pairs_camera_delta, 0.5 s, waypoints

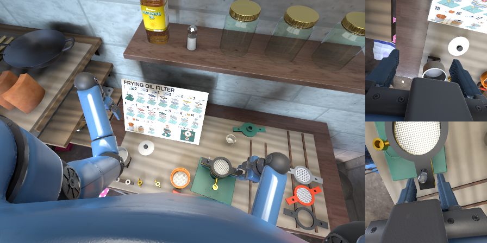R 266 232 782, -25 40 88, 34 -82 47, 40. L -354 -34 829, 0 49 87, 98 17 -9, 94. Base. Camera 1734, 0 -49 -87

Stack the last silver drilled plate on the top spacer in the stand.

R: position x=+33 y=-7 z=-19 rotation rx=-1.7 ry=+6.6 rz=+8.4 grip=+6 | L: position x=+0 y=+0 z=+1 | base forward=+0 left=+0 turn_left=+0.0
